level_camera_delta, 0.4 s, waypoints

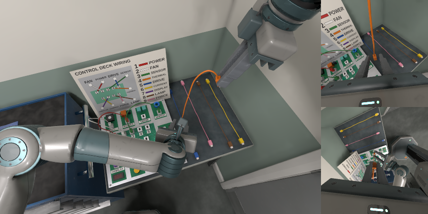R 140 330 263, -26 97 5, -19 0 -98, 15. L 49 623 271, 18 70 69, 97 -1 -24, 37. Base. Camera 805, -4 87 49, 100 5 0

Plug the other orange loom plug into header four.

R500500500500500500485 L500500500501499500463 B500500500
